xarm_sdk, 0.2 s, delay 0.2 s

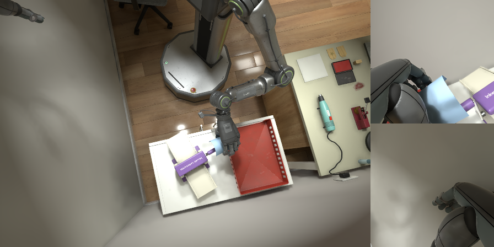R 707 69 891, 0 0 -100, 100 0 0, 114, tips 18 -13 147, 25 124 148, 5 125 149, -15 125 145, -33 123 122. L 432 599 208, 24 25 -94, -33 -89 -32, 77, tips 18 -6 148, 25 -98 149, 5 -102 149, -15 -96 145, -33 -98 130. Camera 615 543 1415, -10 -12 -99, -73 69 -1
right.set_servo_cartesian([706.7, 68.6, 890.6, -179.8, 0.1, 90.0])
right.set_gripper_position(850)
right.move_thumb(17.7, -12.7, 147.0)
right.move_index(25.1, 124.1, 148.4)
right.move_middle(4.7, 124.6, 149.1)
right.move_ring(-14.9, 125.1, 144.7)
right.move_little(-33.4, 123.0, 122.4)
left.set_servo_cartesian([432.4, 598.8, 207.6, -161.4, -7.5, -22.9])
left.set_gripper_position(573)
left.move_thumb(18.0, -5.6, 148.0)
left.move_index(24.9, -98.5, 149.2)
left.move_middle(4.8, -102.3, 149.0)
left.move_ring(-14.8, -95.6, 144.9)
left.move_little(-32.9, -97.5, 129.9)

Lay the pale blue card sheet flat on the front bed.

right.set_servo_cartesian([706.7, 68.5, 890.6, -179.9, 0.1, 90.1])
left.set_servo_cartesian([498.9, 501.4, 196.9, -167.9, -8.6, -18.5])
left.set_gripper_position(563)
left.move_thumb(17.7, -5.8, 148.0)
left.move_index(24.9, -97.7, 149.1)
left.move_middle(4.7, -102.9, 149.0)
left.move_ring(-14.8, -94.6, 144.9)
